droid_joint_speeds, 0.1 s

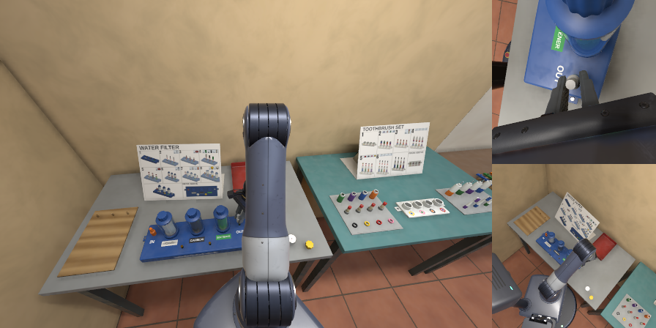R joints 38 45 105 26 48 -147, 360 -144 79, 1 41 -91, 100 -3 0, 19. Torso joints 586. Base. Camera 6 100 791, 58 -46 -67, -63 -78 0

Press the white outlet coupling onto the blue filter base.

[0.01, 0.07, -0.01, 0.02, -0.05, -0.04, 1.00, 0.000, 0.000, 0.000, 0.00]
